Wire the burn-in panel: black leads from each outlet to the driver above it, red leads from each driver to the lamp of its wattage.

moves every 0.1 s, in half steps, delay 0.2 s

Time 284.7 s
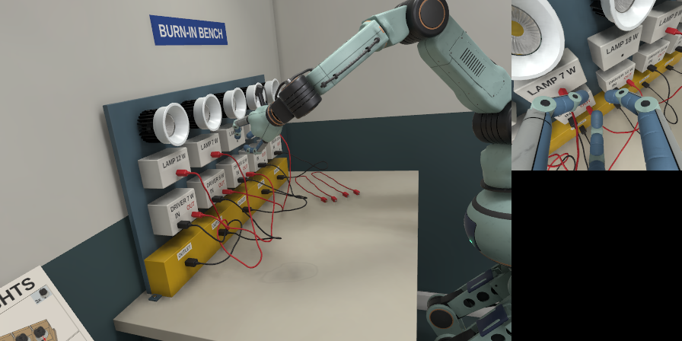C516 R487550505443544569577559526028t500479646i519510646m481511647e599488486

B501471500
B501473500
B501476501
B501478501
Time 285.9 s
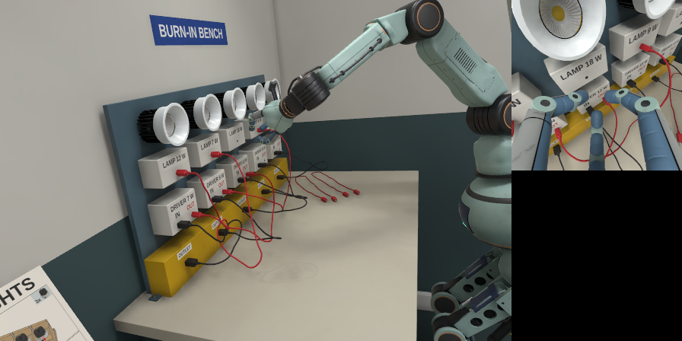C516 R497550531443544569577559526028t500479646i519510646m481511647e609488512

hold
R521498502502494496500t500499500i501501500
R543498505504484491500
R557506520504470486500
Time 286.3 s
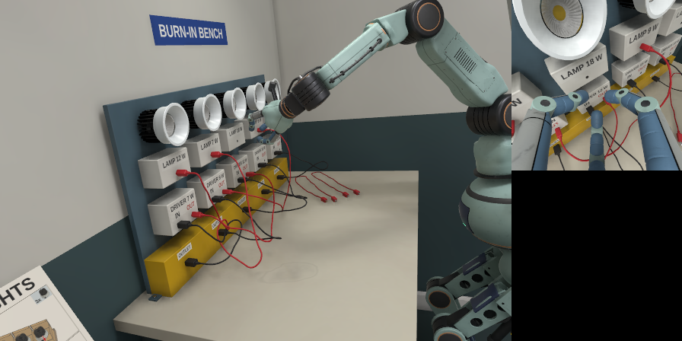C516 R497550530443545569577558526028t500478646i519510646m481511647e609488511

R563520535504456480500
R568532549503446477500
R571540554500442474500
R572548561497440471500
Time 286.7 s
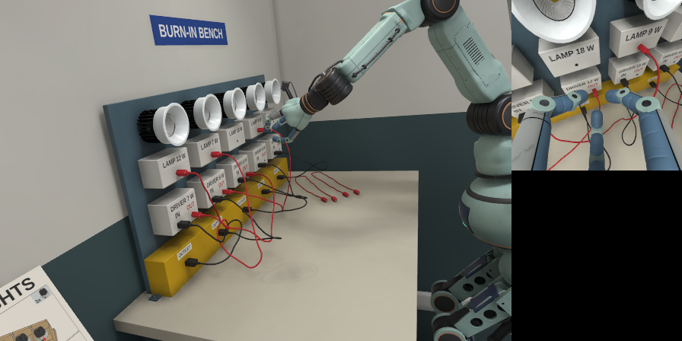C516 R510553535432550553573548549029t500478646i519511646m481511647e622478518

R572554565495442470500
R570556565493444471500
R566558565489446469500
R563562566486446470500
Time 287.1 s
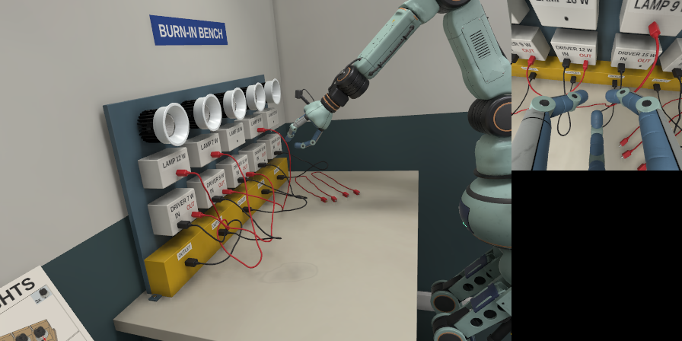C516 R524563546427564525557536574029t500478646i520511646m481511647e639470527

R561564567482446471500
R556562567479444472500
R553562566476444470500
R550562562474444469500
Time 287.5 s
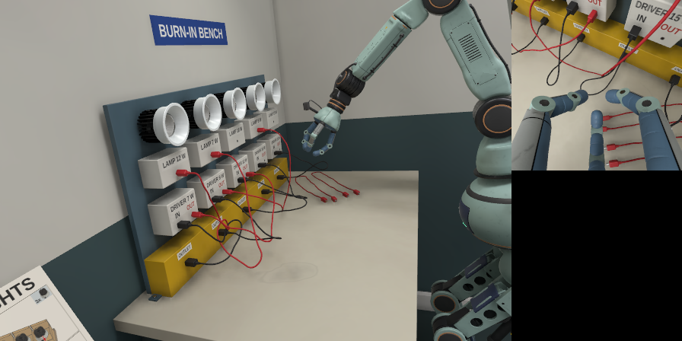C516 R541577560443580484526536589029t500478646i520511646m481511647e637472535

R547564559474444469500
R543566557473446471500
R542568555473446471500
R536566548475452472500
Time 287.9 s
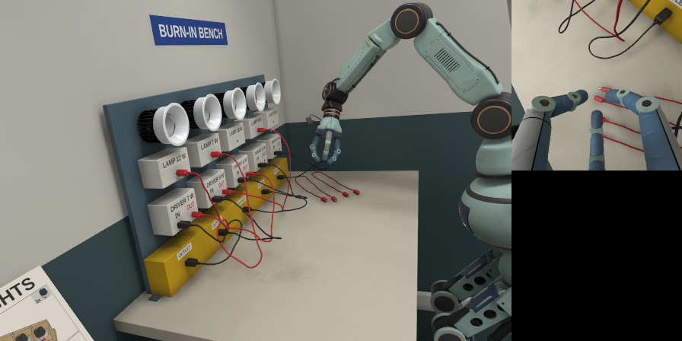C516 R552589571470583454501549587029t500478646i520511646m481511647e623484554

R533564540478460475500
R525560528483472480500
R516550518488484486500
R509538510494492493500
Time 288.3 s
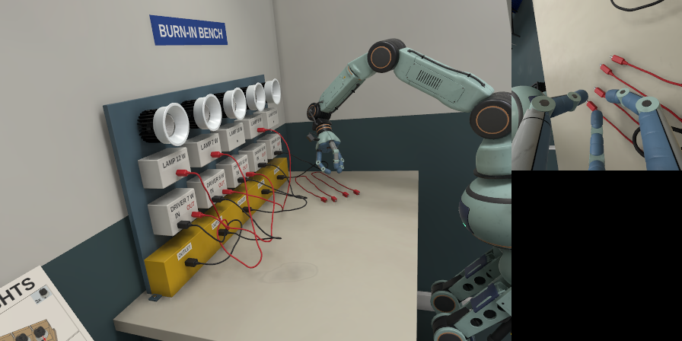C516 R563602581507575434484566573029t500478646i520511646m481511647e610508572

R503524503497498497500
R502512501
hold
hold
